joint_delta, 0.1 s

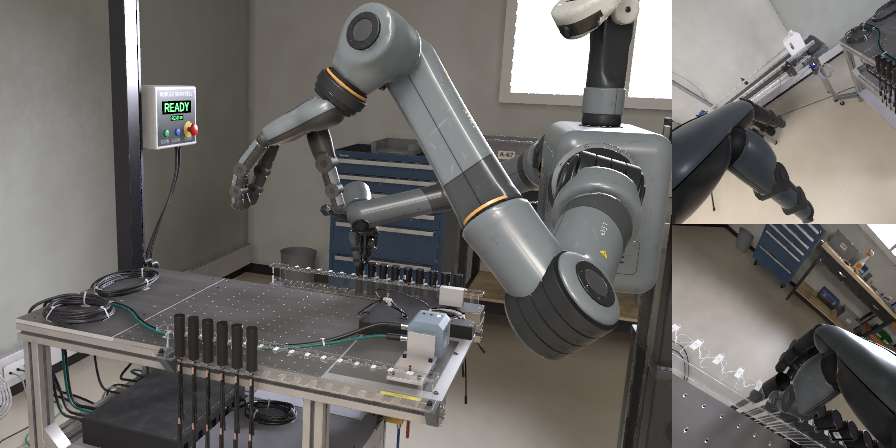R joints 31 66 -43 73 39 -86 112, 554 -604 66, 1 0 -100, -13 -99 0, 24, tips 16 25 123, 25 67 125, 6 66 125, -14 42 56. L joints 14 69 29 127 75 -105 30, 462 393 414, 0 0 -100, -100 0 0, 96, tips 17 13 122, 29 -106 123, 6 -107 125, -18 -107 121. Torso joints 711. Base. Camera 224 1211 570, 21 -95 -21, -97 -22 3

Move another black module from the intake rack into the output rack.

R503538509554522478486524t500487500i501513500m500515500r500498506 L499500501500500500500500 B500500500
